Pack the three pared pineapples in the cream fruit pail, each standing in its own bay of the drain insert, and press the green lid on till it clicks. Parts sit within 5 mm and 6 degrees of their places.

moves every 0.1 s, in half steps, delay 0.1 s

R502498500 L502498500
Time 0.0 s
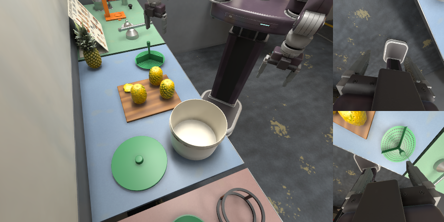C554 R485618476500600500414500551094e527506488 L610622382500600501414500550094e628504411

B503501497
B510503489
B520506479
L501502496 B530508469
B539510459
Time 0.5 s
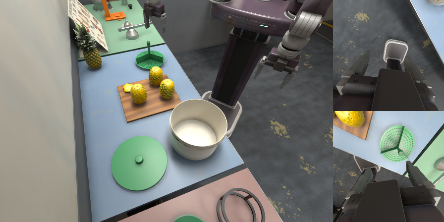C554 R483618477500600500416500555094e525506486 L604622377500600500416500554094e624504406

R499500494 B546513451
B552514444
B558514439
B561515436
B562516434
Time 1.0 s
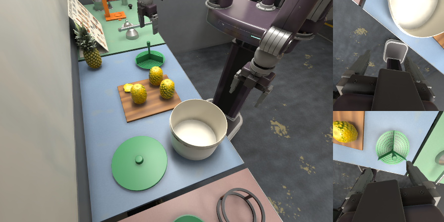C554 R474618477500600500429500571094e518506479 L572622355501600501429500570094e599504381

B563516434
B561515436
B557514440
B552513445
B546512452
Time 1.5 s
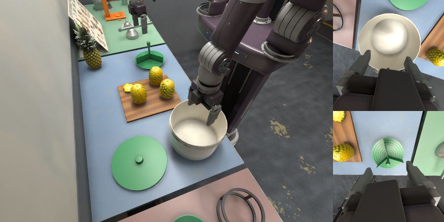C554 R462618481500600500450500587094e504506471 L524623337501600501450500586094e554504354

B538510460
B528508469
B519506479
B509503490
hold
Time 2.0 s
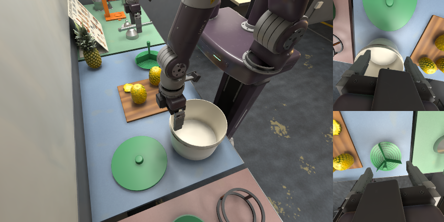C554 R458618483500600500460500591094e499506469 L505622334501600500459500591094e537504348

hold
hold
hold
hold
hold
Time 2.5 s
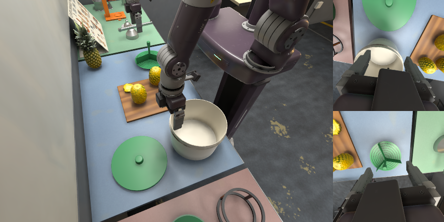C554 R458619483500600500460500591094e499506469 L505622334501600500459500591094e536504348

hold
hold
hold
R518514499500492500462 L519498481
R537532498500482500500 L537498457
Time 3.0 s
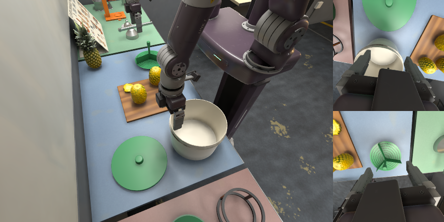C554 R459619484500600500459500591089e499506469 L506622334501600500459500591094e536504348

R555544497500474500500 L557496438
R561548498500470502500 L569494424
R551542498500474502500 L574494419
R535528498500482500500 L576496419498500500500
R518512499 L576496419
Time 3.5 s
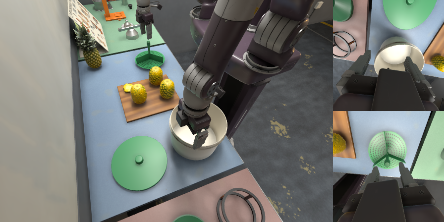C554 R472632483500600499438500578056e499511472 L524621313500600501459499591094e548503335

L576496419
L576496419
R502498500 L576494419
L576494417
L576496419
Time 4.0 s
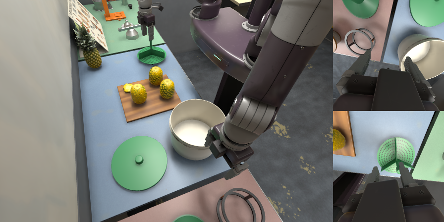C554 R473632483500600499437500578056e499511472 L543620290499600501459498591094e560504323

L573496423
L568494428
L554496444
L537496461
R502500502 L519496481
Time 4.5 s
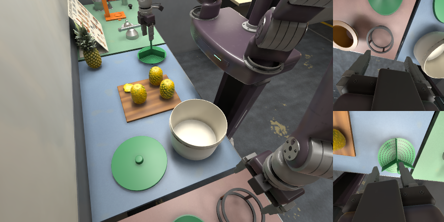C554 R473632482500600500437500578056e499511472 L558619273499600501459499591094e569508315

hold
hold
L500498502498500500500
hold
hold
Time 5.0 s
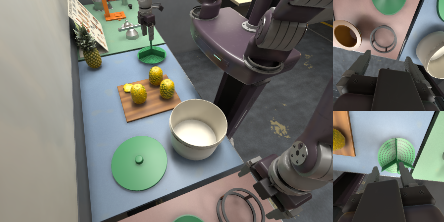C554 R473632483500600500437500578056e499511472 L559619273500600500459500591094e569508315

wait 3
R502498502 L502498502
hold
hold
R505500521
R507502542
R509504554
R511510557
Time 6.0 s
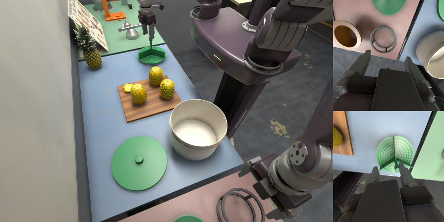C554 R474632489500600499437500578056e500512477 L559619273500600500459500591094e569507315

R508526540502500500500
R505544519
R503554507
R502554500
R502544500
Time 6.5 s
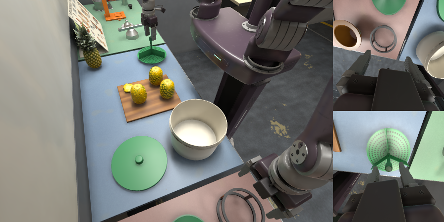C554 R475643496500600500437500578056e495521483 L559619273500600500459500591094e569507315

R502532500
R502516500
hold
hold
R502498500500500500460
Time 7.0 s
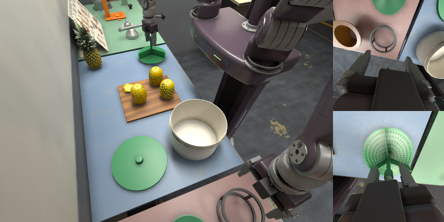C554 R475649496500600500437500578056e493525484 L559619273500600500459500591094e569507315

R502498500500500500460
R500500500500500500465
hold
hold
hold
R502474502
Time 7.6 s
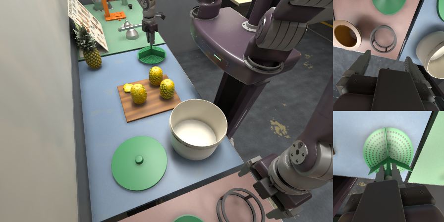C554 R475649496500600500437500578020e493525484 L559619273500600500459500591094e569507315

R502444500
R503418494500502500500
R506402487500504500500
R512396476500504500500
R516400462498504500500
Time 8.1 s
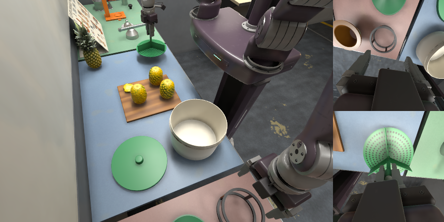C554 R476632494500600501438499579020e501512479 L559619273500600500459500591094e569507315

R521412447498504500500
R527424431498504500500
R534442418498504498500
R535458408498504498500e544458450 Le500500502
R538474403498504500500
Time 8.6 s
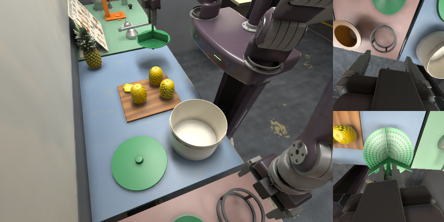C554 R482610478500600501442499581020e518495463 L559619273500600500459500591094e569507315

R540486401
R540494401496504499500
R540496401
R541498399496504499500
R541500399496504497500
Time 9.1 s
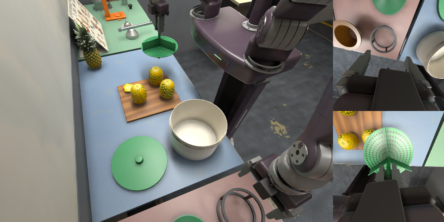C554 R492606450499600502445498583020e528490453 L559619273500600500459500591094e569508315

R541500399496504497500
R539498399496504499500
R539498399496504499500
R540500401496504497500
R540500401496504497500
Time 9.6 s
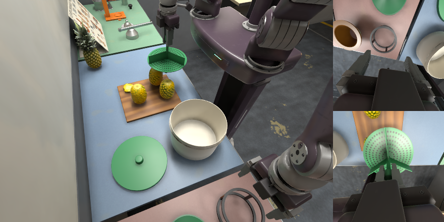C554 R502607422499600502449498586020e531490444 L559619273500600500459500591094e569508315

R541498399496504497500
R541498399496504497500
R541498399496504499500
R541500399496504499500
R540500401498504498500
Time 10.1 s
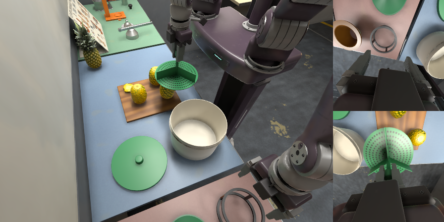C554 R513607391499600501452498588020e531494426 L559619273500600500459500591094e569508315

R539498399498504498500
R539498399496504499500
R540498403496504499500
R537498411
R530500430498502500500
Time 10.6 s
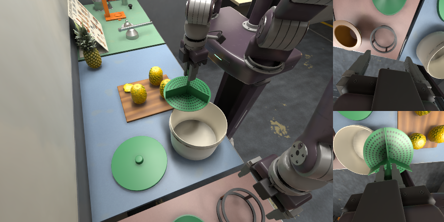C554 R523607363500600501456499590020e534501409 L559619273500600500459500591094e569507315

R520498453
R510498477
hold
R502498502
hold
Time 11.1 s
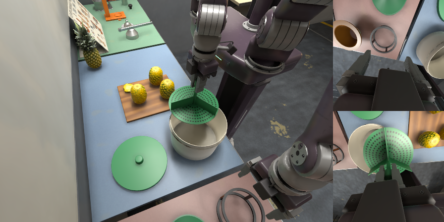C554 R527607354500600501457499590020e535503405 L559619273500600500459500591094e569507315

R502498498
R509498481500502500500
R515498460 L502498502
R519504444498502500500
R522514439
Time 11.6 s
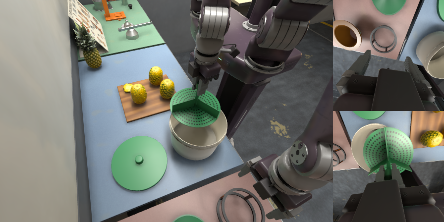C554 R528607349500600501457499590020e536506402 L559619273500600500459500591094e569507315

R517536456
R509560481
R503582496
R500594502
R499596504
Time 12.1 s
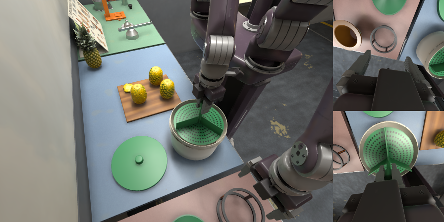C554 R531620339500600501458500591020e537518391 L559619273500600500459500591094e569507315

R499590504
R499572504
R501554504
R501540504
R501530506500500500524
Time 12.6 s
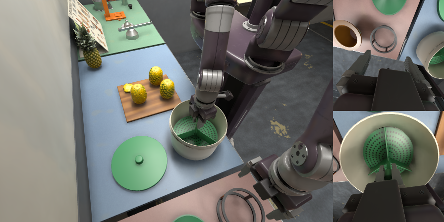C554 R531644339500600500458500591020e536534384 L559619273500600500459500591094e569507315

R499514504
hold
hold
hold
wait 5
R501474504498500500540
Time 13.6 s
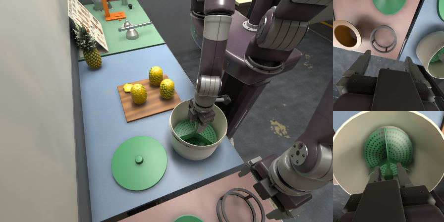C554 R531647339500600500458500591044e536536383 L559619273500600500459500591094e569507315

R499446506498500500540
R493430515500500500529
R485428530
R473448554
R461472577
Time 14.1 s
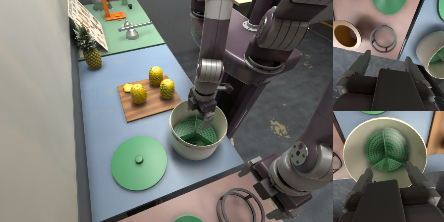C554 R529634342500600499458501591094e535524389 L559619273500600500459500591094e569507315

R453488590502498500500
R450494595
R450498597502498502500
R450498597502496502500
R450498595
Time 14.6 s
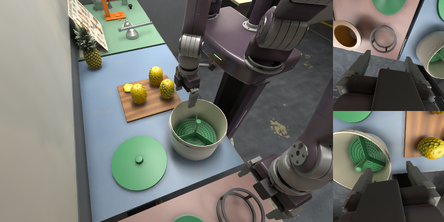C554 R516630368500600499456501590094e526511403 L559619273500600500459500591094e569507315

R450498597502498500500
R450498597
R450498597502498500500
R450498595
R450498595502498502500
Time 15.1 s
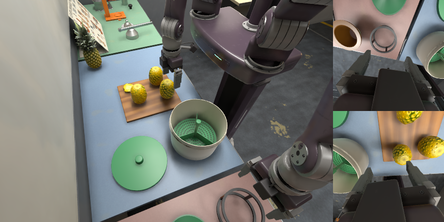C554 R502629394501600499454501589094e515507417 L559619273500600500459500591094e569508315

R450498597
R452500598504498503500
R452506594
R455514588502498500500
R464526569
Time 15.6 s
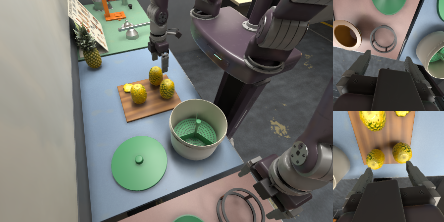C554 R489630419500600499453501588094e504506432 L559619273500600500459500591094e569508315

R478532547502498500500
R490522525
hold
hold
R501498504
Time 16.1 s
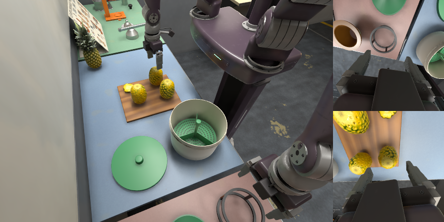C554 R485635427501600500452501588094e500510434 L559619273500600500459500591094e569508315

R499502504
R502518502
R504538501e487534490 Le500500498
R504556501e485552490 Le501500496
R502566500500500502500e480562487 Le501500496
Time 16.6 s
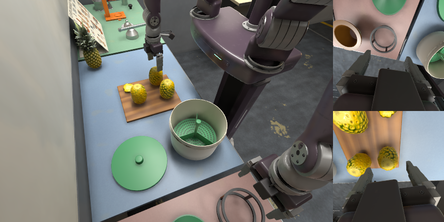C554 R485640427501600500452500588094e498514433 L559619273500600500459500591094e569507315

R502562502
R502552502
R502540502
R501528504
R500514502
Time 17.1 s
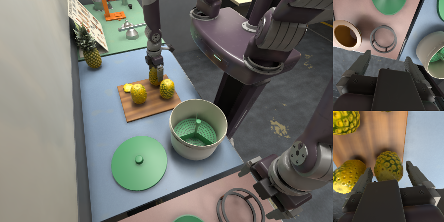C554 R485657427500600500452500587094e492530430 L559619273500600500459500591094e569507314

R502504502
hold
R502498502500500500460
R502498502500500500460
R500498502500500500460
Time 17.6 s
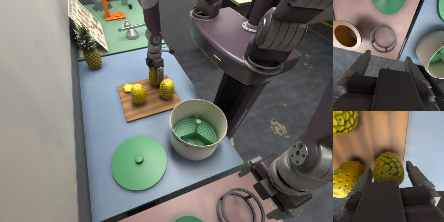C554 R485658427500600500452500587086e492531430 L559619273500600500459500591094e569507314

R500498502500500500490
R500498502500500502490
R500498502500500502490
hold
hold
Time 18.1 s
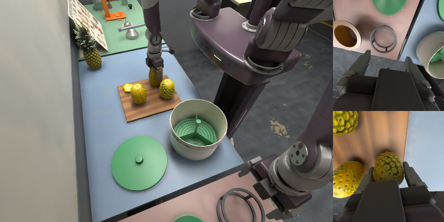C554 R485658427500600500452500587076e491531429 L559619273500600500459500591094e569507314

hold
hold
hold
R502474502e498474500 Le500500498
R502448502e500448500 Le500500500
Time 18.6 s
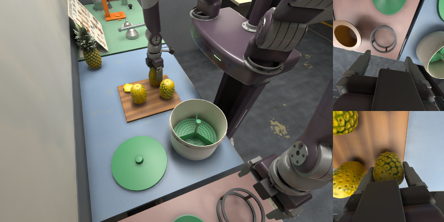C554 R485657427500600500452500588076e491531429 L559619273500600500459500591094e569507314

R500434502e507436505 Le500500502
R502428502
R502432500500494498500
R503438496500490498500
R506426487500486500500
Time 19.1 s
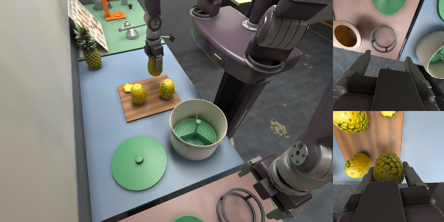C554 R485639427500600500449500586076e495515431 L559619273500600500459500591094e569507314

R512412474500480500500
R523416455500478500500
R533430436500478500500
R537452419500478500500
R541470409498478498500
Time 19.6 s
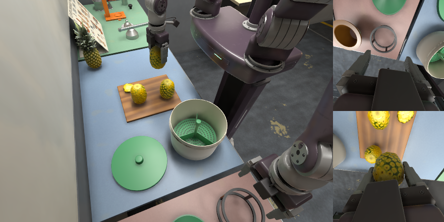C554 R491619414499600501434499575076e511498431 L559619273500600500459500591094e569507315

R542484405498478498500
R544494404498478498500
R546498404496478499500
R546498404496478499500
R544498404498478498500
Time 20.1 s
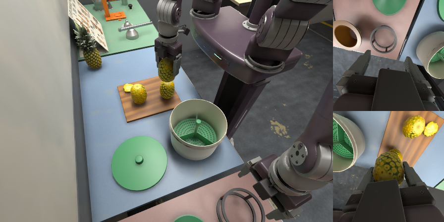C554 R503617385499600501419499558076e522500416 L559619273500600500459500591094e569507315

R544498406498478498500
R544496404496478499500
R546498404498480500500
R546498404498480500500
R544496402496478499500
